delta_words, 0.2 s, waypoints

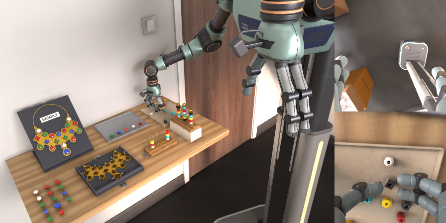R -118 719 1298, 0 100 0, -69 0 72, 18, tips 0 -18 130, 12 17 130, -12 17 130. L 163 244 428, 0 100 0, -29 0 96, 126, tips 0 75 145, 12 -74 147, -12 -74 147. Base. Camera 739, -4 49 87, 100 8 0

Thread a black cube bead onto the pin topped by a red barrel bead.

R down 11 close 1t500500500i500500500m500500500 L right 0 B500500500
